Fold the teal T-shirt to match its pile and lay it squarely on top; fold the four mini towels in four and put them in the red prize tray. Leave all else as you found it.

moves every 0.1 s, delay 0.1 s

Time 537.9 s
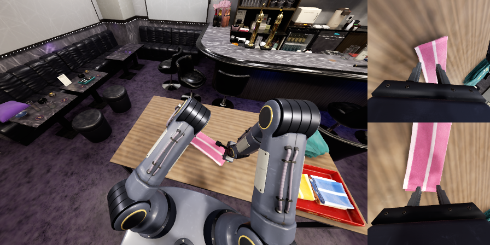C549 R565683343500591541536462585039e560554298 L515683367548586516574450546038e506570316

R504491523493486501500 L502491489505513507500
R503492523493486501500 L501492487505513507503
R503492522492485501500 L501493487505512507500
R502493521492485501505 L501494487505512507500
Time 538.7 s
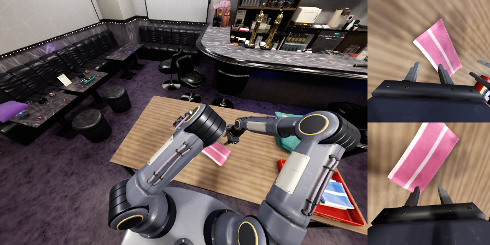C549 R568677361486598516498483599047e591565296 L517677358535593513593464510049e512564302

R499499510493485501500 L506498494505513507500e512504485
R497500508495484501500 L507500495505513506504e510505488
R495502508496484501500 L509502496505514506500
R494503508497484500503 L510504496505515506500
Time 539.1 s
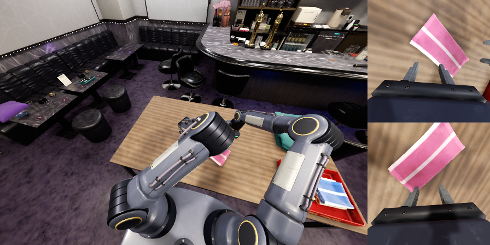C549 R568677365482598504477492597051e593572300 L519677356529595514596473490053e517565295

R492505508497484500500 L511506496505515506500
R490507508497484501500 L512507497504515505503
R489509507497484501500 L514509497504515505500
R488511507498484501503 L514510497505515506500
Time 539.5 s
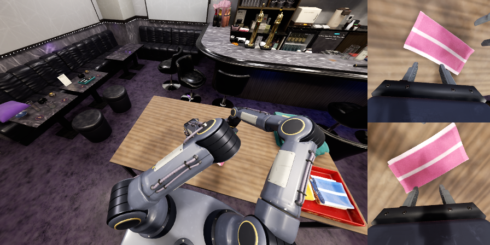C549 R565680369481598495456496590054e592580306 L525680355524596514593482468056e520568292

R486512507498484500500 L516512497505515506500e514515491
R485513506498484500500 L516513497505515506504e514517492
R483514505497484501500 L517515497505515505500e513518493
R483516504497484501503 L518516498505514505500
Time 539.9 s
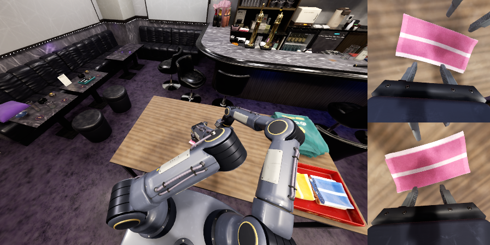C549 R559685372482598488436498577057e587589312 L531685354519597516585492447060e525573289

R486514503498487500500 L515513499504511504500
R490510502499491500500 L511509499503509503500
R494505500 L505505499
R497501499500498500500
